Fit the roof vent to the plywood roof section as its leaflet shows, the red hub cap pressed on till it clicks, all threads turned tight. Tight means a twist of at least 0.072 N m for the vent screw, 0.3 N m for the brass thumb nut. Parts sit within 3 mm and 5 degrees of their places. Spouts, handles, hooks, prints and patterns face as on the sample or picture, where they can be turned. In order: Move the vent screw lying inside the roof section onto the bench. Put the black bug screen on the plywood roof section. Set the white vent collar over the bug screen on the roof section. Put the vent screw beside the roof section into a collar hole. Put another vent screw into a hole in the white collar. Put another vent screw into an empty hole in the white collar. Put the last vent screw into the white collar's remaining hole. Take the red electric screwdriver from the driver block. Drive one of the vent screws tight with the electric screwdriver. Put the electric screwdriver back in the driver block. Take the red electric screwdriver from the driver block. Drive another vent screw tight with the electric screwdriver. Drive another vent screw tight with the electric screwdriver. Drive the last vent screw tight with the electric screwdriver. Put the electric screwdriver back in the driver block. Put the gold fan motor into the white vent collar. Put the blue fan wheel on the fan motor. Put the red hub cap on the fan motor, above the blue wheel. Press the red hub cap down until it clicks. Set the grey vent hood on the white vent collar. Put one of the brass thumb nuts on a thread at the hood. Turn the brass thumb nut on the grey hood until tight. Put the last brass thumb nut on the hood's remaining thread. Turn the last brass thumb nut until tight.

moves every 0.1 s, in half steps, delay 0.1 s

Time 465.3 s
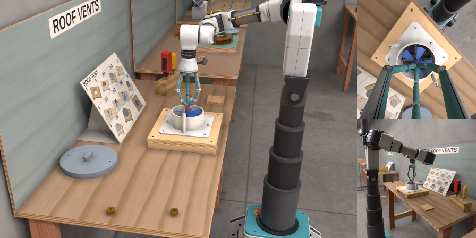C525 R510670654500600499503499400000t500493700i505501700m496502700e544605739

hold
R503502500t500508497i489495496m510494496
R503490500m510495496
R502480499t500502498i495498498m504498498
R503472498t500491499i507505499m493505499
R503474498t500484500i515509500m485509500
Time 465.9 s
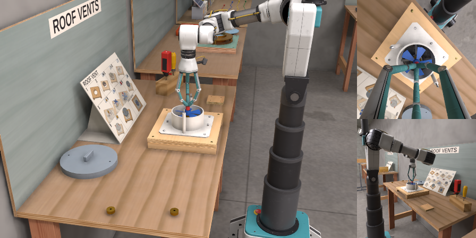C525 R510669654501600500503500400000t500493699i505502699m495502700e544604739

Rt500485501i515509501m485509501
hold
R502496496i503502500m497502500
hold
hold
hold
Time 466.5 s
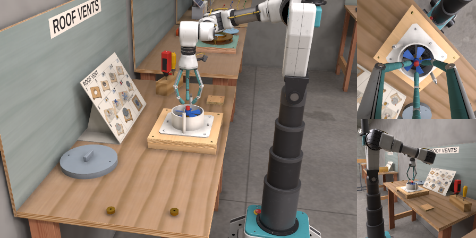C525 R510667654500600500503500400034t500477699i520511700m480512700e543604739

R500512497
R500526497
R502538499
R502542499501500502500
R502540499
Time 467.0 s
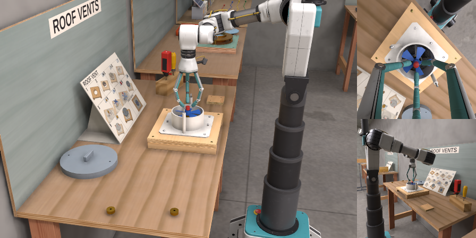C525 R510671654501600500503500400034t500477699i520511700m480512700e544605739

R502536496
R502524496
hold
hold
R502500499
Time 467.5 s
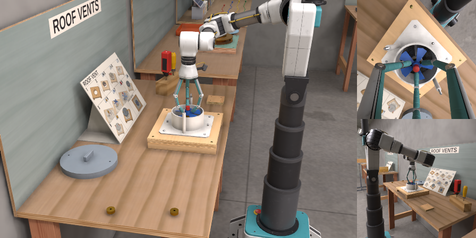C525 R510677654500600500503500400034t500477699i520511700m480512700e545609739

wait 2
Rt500505500i495498500m505497500
hold
Rt500505500i496498500
Rt500505500i496497500m505497500
Rt500505500i496497500
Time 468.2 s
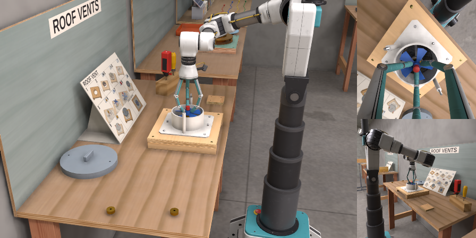C525 R510677654500600500503500400022t500483700i515509700m485509700e545609739

Rt500502499i498499499m502499499
Rt500506498i493496497m508496497
Rt500511496i487492494m513492494
Rt500513496i484490494m516490494
Rm515490494
Rt500512496
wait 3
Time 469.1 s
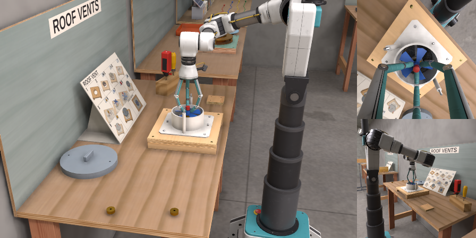C525 R510677654500600500503500400019t500484699i514509699m486508699e545609739

hold
R502496496
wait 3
R502496499500510500500
R502496499500518500500
hold
R500498497500510500500t500509497i489493496m511492496
R500496497t500503499i496498499m504497499
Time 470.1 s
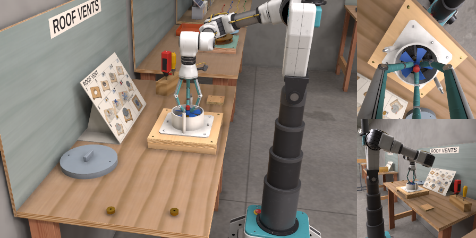C525 R510677654500600500496500400019t500484699i514509699m486508699e545609739

Rt500499500i501500500m499500500
R503494498t500499500i501501500m499501500
R503494498t500498500i501501500m499501500
R503494498t500498500i502501500m498501500
Rt500496500i504502500m496502500
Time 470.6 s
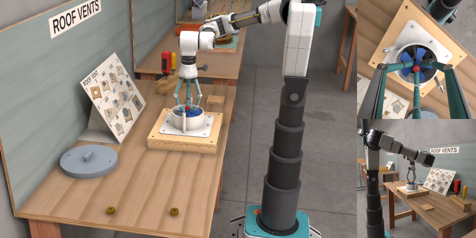C525 R510676654500600500494500400024t500481699i515510699m484510700e545609739

Rt500496500i504502500m496502500
Ri503501500
hold
hold
R500472497
R500442497
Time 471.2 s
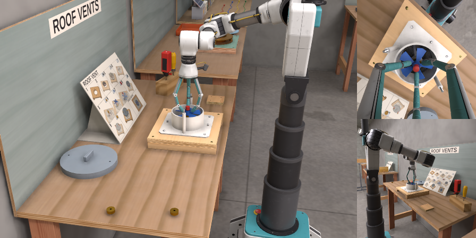C525 R510676654500600500494500400033t500477699i520512700m480512700e545609739

R500406497
R502388499e480422510
R502394499e479408508
R502416499e484420509
R503448498
